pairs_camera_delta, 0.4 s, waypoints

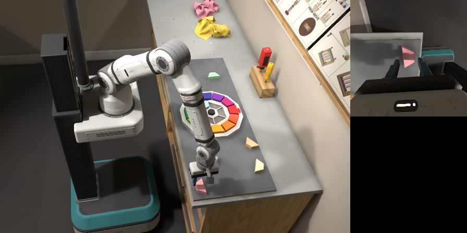R 108 271 1454, -6 68 73, -97 14 -21, 50. Base. Camera 1311, 6 -67 -74

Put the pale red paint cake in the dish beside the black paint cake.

position x=+0 y=+16 z=+13 rotation rx=-0.2 ry=+0.5 rz=+0.2 | base forward=+0 left=+0 turn_left=+0.0
